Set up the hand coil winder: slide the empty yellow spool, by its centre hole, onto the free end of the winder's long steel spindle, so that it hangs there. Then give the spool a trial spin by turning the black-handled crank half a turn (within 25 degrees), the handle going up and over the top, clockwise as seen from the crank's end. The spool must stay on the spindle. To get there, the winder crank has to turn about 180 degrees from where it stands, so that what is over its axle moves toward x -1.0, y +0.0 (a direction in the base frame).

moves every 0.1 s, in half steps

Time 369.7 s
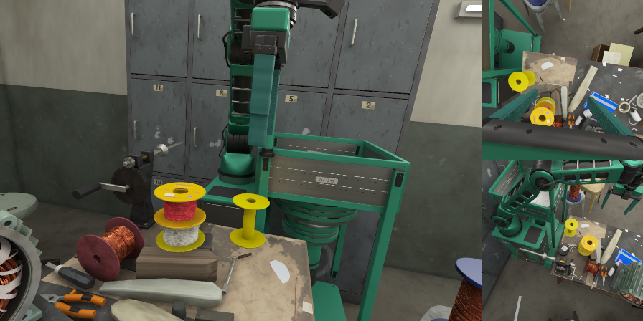C515 R511519351500600500480500402128e505463448

R502498500500500500460
R503504503501496498460
R504514509505488495460
R506522515506480492466
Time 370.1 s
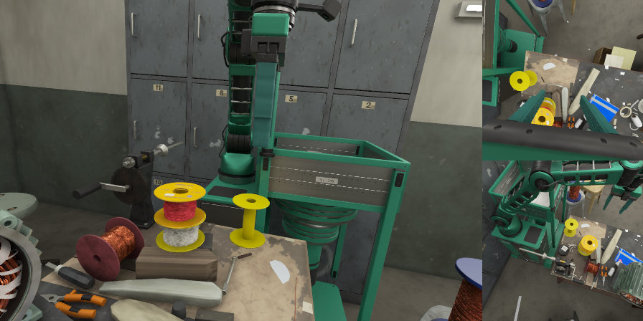C515 R511521352503600502486502401082e503463448

R507530521510474489500
R508534527511470487500
R507538527511468487500
R507536527511466487500
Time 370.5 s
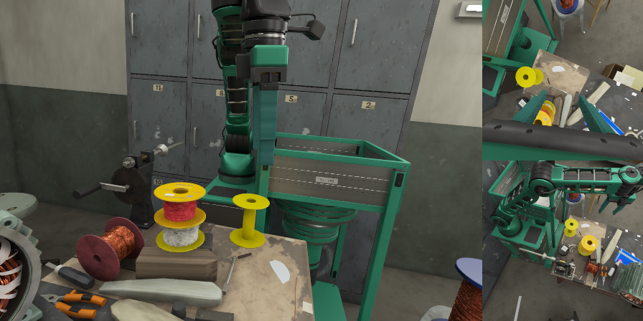C515 R512528358510599511509510401082e497464447

R507536527513468487500
R507538527513468487500
R507538529513466487500
R507536527513466487500
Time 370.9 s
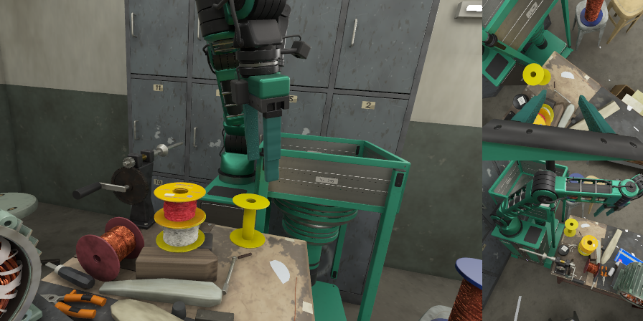C515 R513536364515596523535517408082e491468444

R505540528513468487500
R505540530513468487500e451530485
R505538530511468487500e453532485
R505538528511468487500e457532484
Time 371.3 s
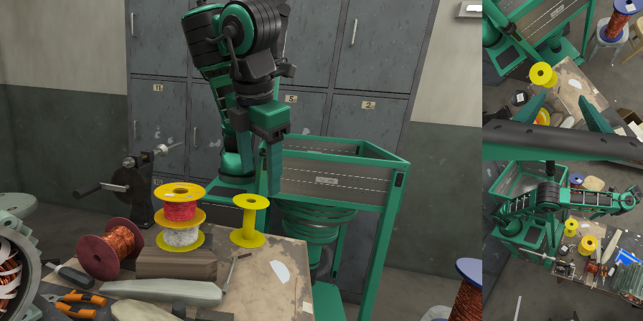C515 R514545371517592535558519421082e485474440

R505538528513466487500e461532485
R505540528513466487500e465534484
R503540528513468487500
R503538528513468487500
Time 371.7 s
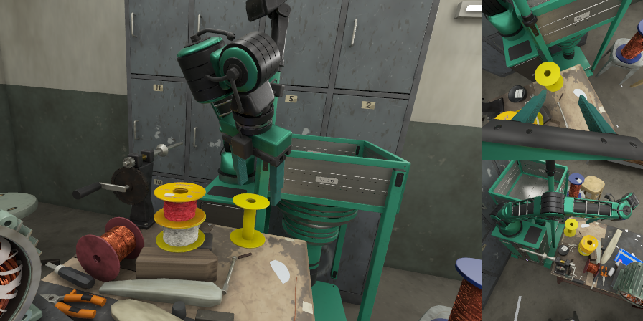C515 R514553377516586548577519439082e481481435

R503538528513468487500e481522490
R503540528511468487500e490514494
R503540528512468489500e496512493
R503540528511466487500e502510493
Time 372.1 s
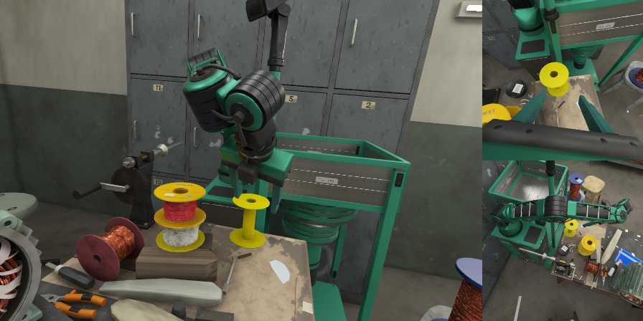C515 R515562383511580559591515462082e481486432

R502538526511466487500e507508494
R500540525511468487500e504512491
R502542526512468489500e510514489
R500540527512468489500e512510491
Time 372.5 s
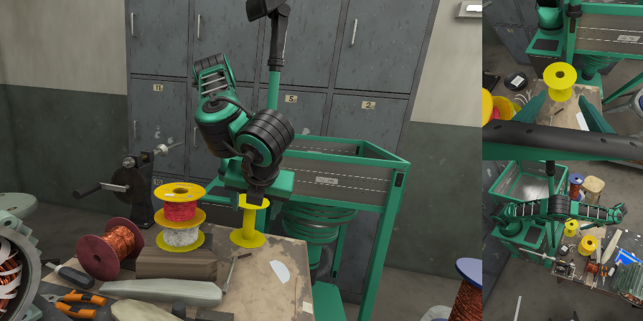C515 R514571389504574567599508486082e485489429

R502538526511468487500e517508492
R499534521510474489500e513506493
R499524515506480492500e509504496
R500514508503488497500
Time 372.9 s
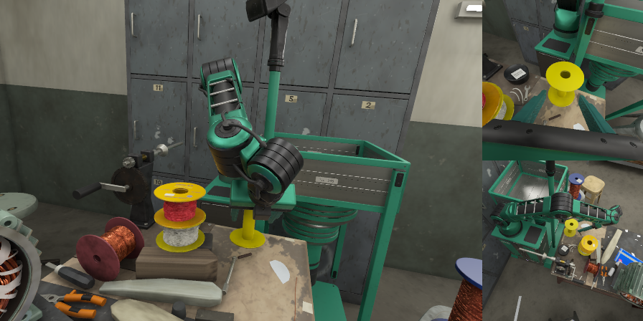C515 R514578394497569572600500505082e490491426

hold
R501500498500498500500
hold
hold
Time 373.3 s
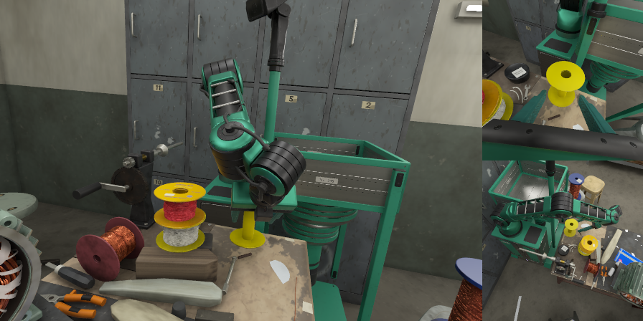C515 R514578394496569572600500506082e491491426

R502508510
R502522524
R501536537
R498544544
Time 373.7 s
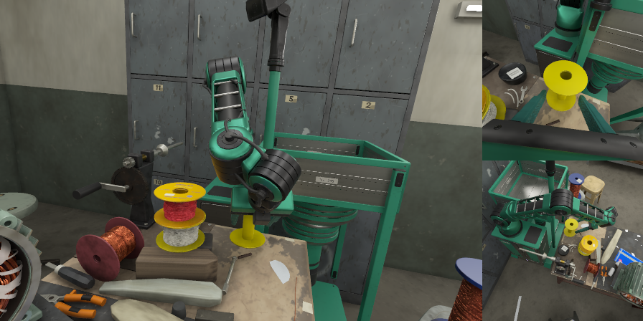C515 R514584400496569572600500506082e493489427

R499546546
R501542545
R500538541
R499530531
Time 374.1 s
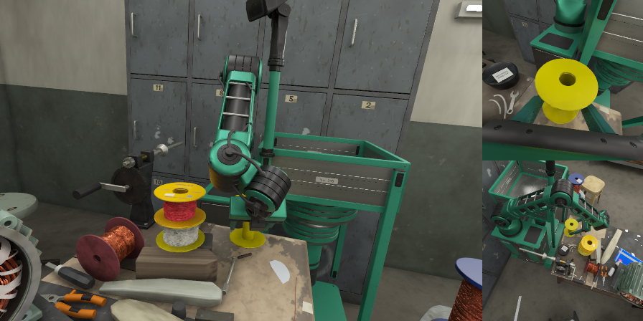C515 R513593409496569572600500506082e504487428

R501520520
hold
hold
R501500498498500500460
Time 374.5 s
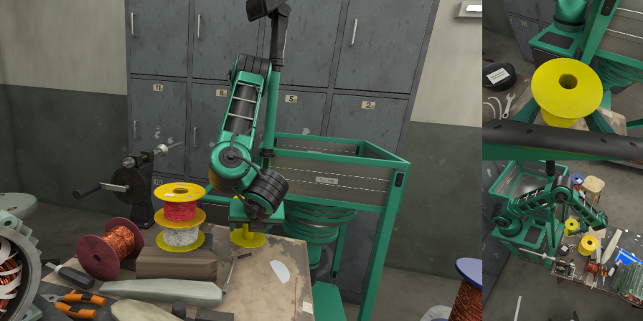C515 R513595411496569572600500506082e510487428

R501500498498500500460
R503498497500500500460
hold
hold
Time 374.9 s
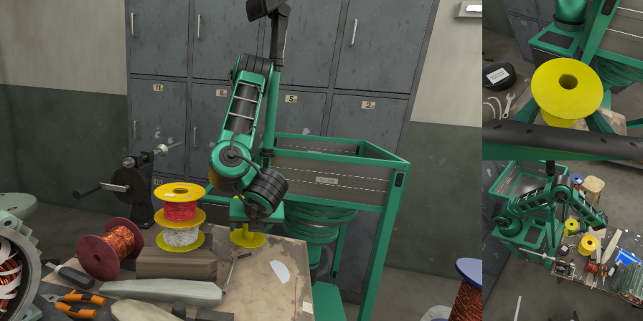C515 R513595411496570571600500506082e511487428

hold
hold
hold
R501498498500500502460
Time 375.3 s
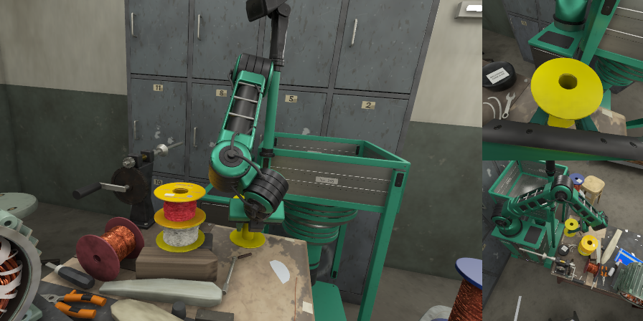C515 R513595411496570572600500506042e511487428

R501498498500500502460
R501500498500500500460
R501500498500500500467
hold
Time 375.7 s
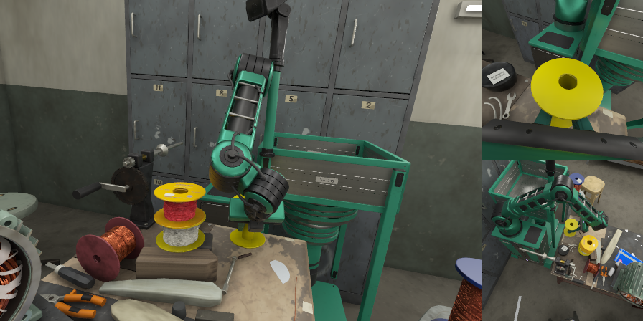C515 R513595411495570572600500506033e511487428

R503486497
R503466495
R503444489
R503428485
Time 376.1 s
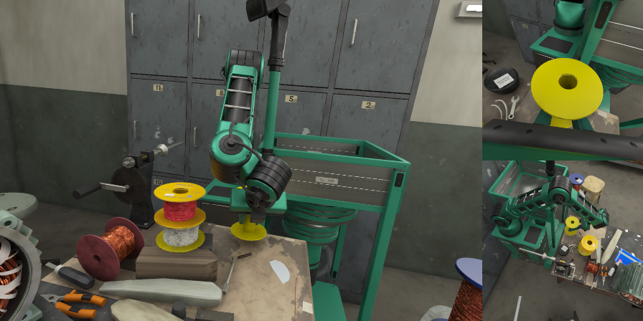C515 R513586410495570571600501506033e505483430

R503428485
R503444487
R502466491
hold
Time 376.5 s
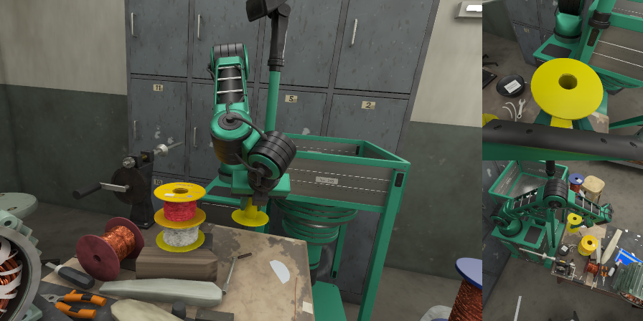C515 R513576408495570571600500506033e495479434

hold
hold
hold
hold
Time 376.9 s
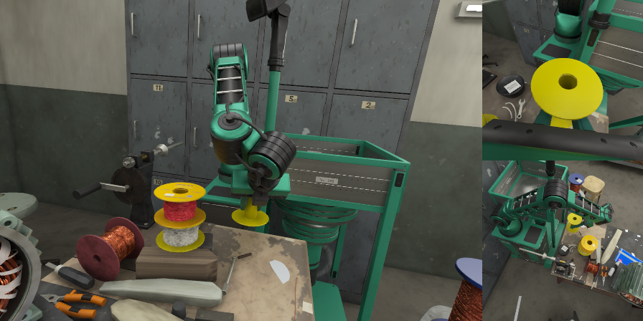C515 R513576408495570572600500506033e495479434

R503498497
hold
hold
R501498498500502500500
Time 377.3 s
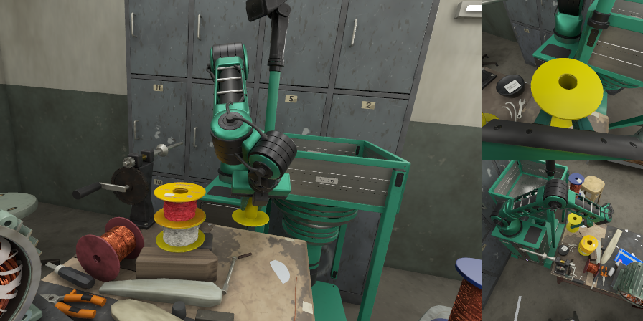C515 R513576408496570572600500506033e495479434

R500490498499508502500
R494480501498516507500
R490468502497524511500
R486460501497530513500
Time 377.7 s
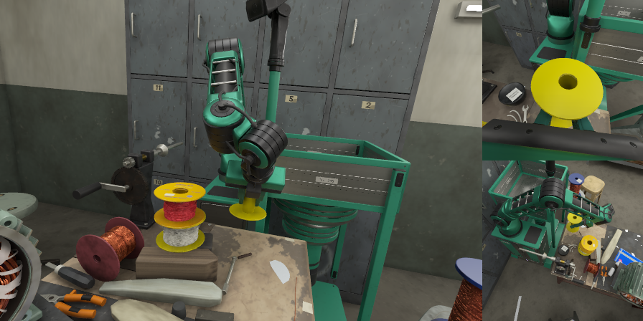C515 R512571408501571570599506492033e491475437

R484456502495532514500
R484456502495532514500
R484456502495532514500
R482456500495534515500
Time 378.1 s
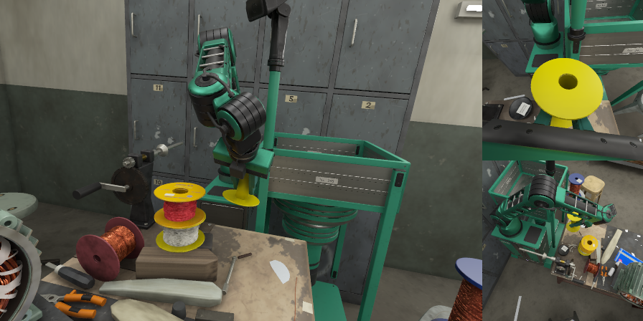C515 R507562409511574566593516467033e484468446

R484456502495536515500
R484458502497534513500
R482458502497532513500
R482458504495532515500
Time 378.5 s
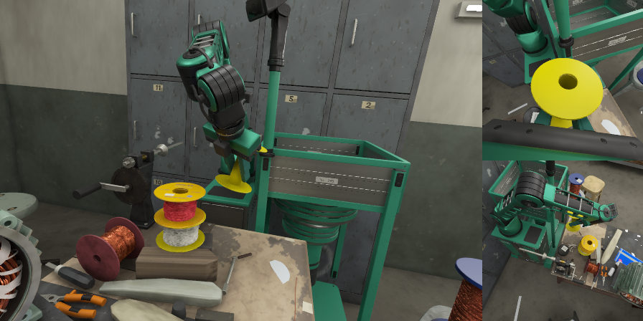C515 R503553409519578560580524445033e478461455

R481460509496534517500
R482460511498534517500
R480464513498532517500
R479464517498532517500
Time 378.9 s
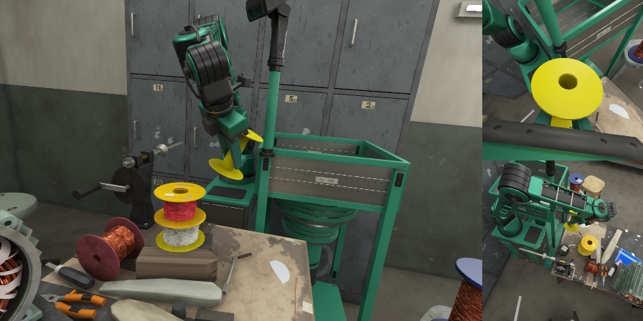C515 R499545412523582553560531426033e476454466

R480466519498532517500
R479468524500532518500
R480472527500532518500
R477474532502532518500
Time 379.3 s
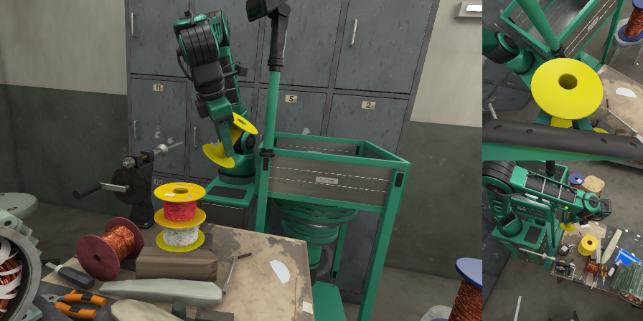C515 R494539418524585547535537414033e477447478

R478476536502530518500
R477478542505530519500
R477482551505530519500
R475486557507530521500
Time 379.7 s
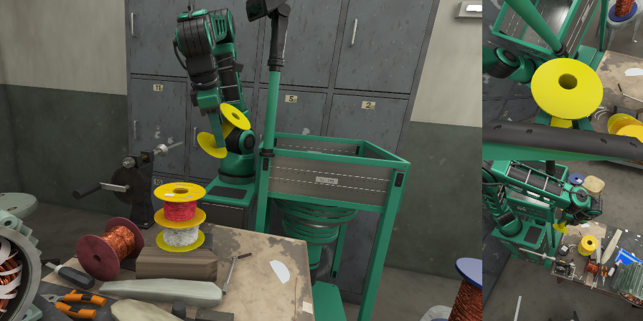C515 R488535428522587544509543410033e481441490

R477490565509530520500
R478492569511528520500
R478494573511528522500
R482496572511526522500
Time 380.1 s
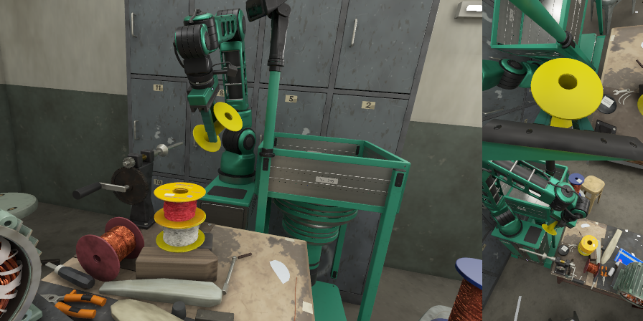C515 R482534443519587546482549415033e490437502

R487496567511524518500
R489496558508520517500
R490498554508520515500
R490498560508522517500
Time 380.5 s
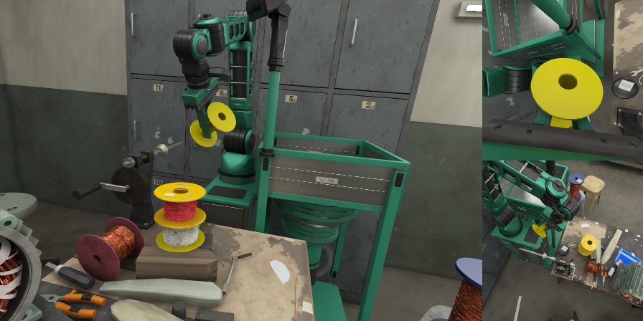C515 R477534456518586548463551423033e500435508

R488500562508522517500
R490504560511520518500
R486506569513524520500
R483504574513526521500
